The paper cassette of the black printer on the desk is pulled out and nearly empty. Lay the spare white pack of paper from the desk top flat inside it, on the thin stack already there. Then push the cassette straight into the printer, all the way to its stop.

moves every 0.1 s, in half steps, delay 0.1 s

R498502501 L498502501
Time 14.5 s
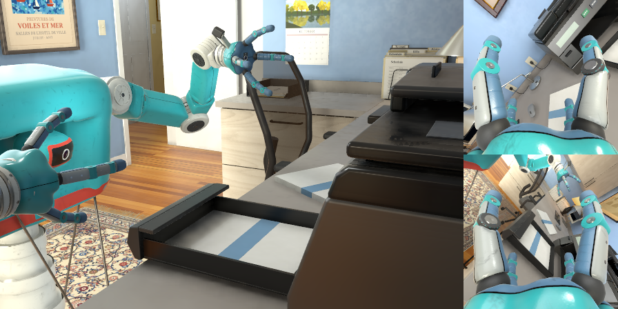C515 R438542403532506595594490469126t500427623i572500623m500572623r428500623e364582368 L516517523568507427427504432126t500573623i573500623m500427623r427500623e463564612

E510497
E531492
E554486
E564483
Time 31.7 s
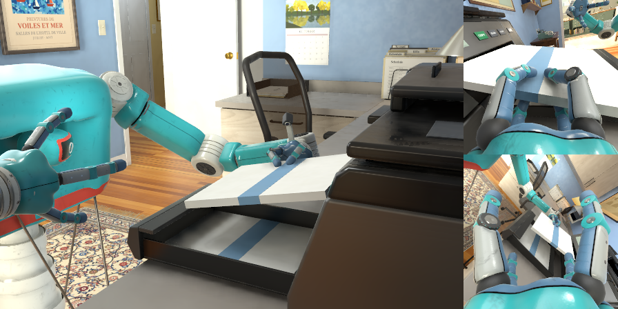C515 R439542403532506595595490469126t500427623i572500623m500572623r428500623e364582368 L519565470468494405421446530016t500516622i517500623m500486622r486500622e481583565

L498496502i465497471m499532476r530497478e520456526
Li465497471m499532476r530497478e518456524
Li465497471m499532476r530497478e516464516
Li465497471m499532477r530496479
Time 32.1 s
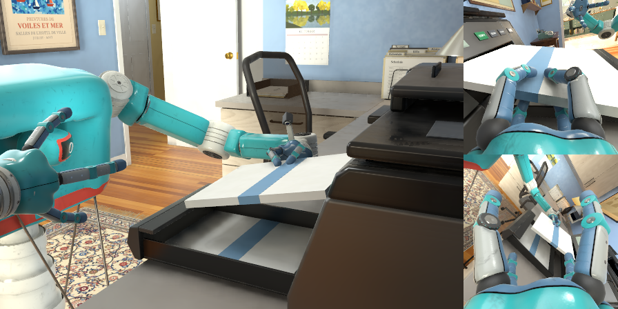C515 R439542403532506595595490469126t500427623i572500623m500572623r428500623e364582368 L519565471468494405421446530016t500516622i517500623m500486622r486500622e485574572

L498496502i465497471m498532477r530496479
Li465497471m498532477r530496479
Li465497471m498532477r530496479
Li465497471m498532477r530496479
L498508502i465497471m498532477r530496479
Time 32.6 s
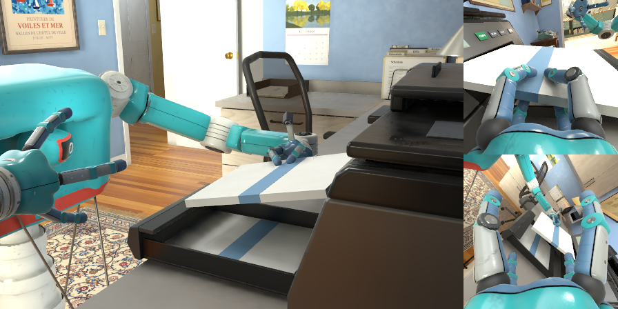C515 R439542403532506595595490469126t500427623i572500623m500572623r428500623e364582368 L520565471468494405421446530016t500516622i517500623m500486623r486500622e486571573

L498524504500498502500i465497471m498532477r530496479e492518498
L498532504502498502500i465497471m498532477r530496479e488528496
L496532504502498502500i465497471m498532477r530496479e488528494
L496530502502498502500i465497471m498532477r530496479e488526492
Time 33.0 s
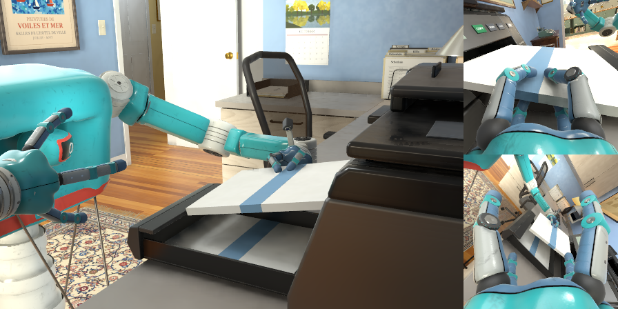C515 R439542403532507595595490469126t500427623i572500623m500572623r428500623e364582368 L520570471469495405421445529016t500516622i517500623m500486623r486500622e484575572

L496528502502500502500i465497471m498532477r530496479e486526490
L496528502502500504500i465497471m498532477r530496479e490522492
L498524502502500504500i465497471m498532477r530496479e494512496
L494518504502500506500t500478486i465496471m498532477r530496479e494506504
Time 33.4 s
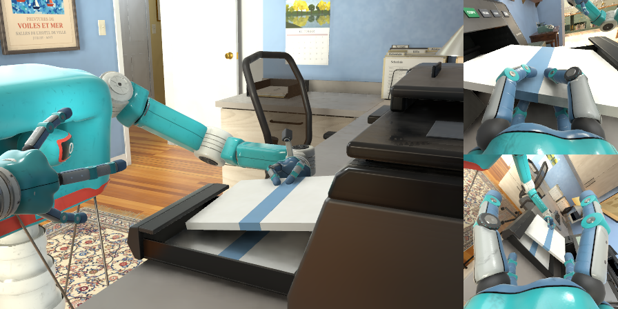C515 R439542403532506595595490469126t500427623i572500623m500572623r428500623e364582368 L519576472469498405422443526016t500516622i517500623m500486623r486500622e481580571

L488512508500500508500i465496471m498532477r531496478e492506510
L482512510500500508500i465496471m498532477r531496478e490508516
L480510512500500508500i465496471m498532477r530496479e492506518
L478510512500500508500i465496471m498532477r530496478e490506520
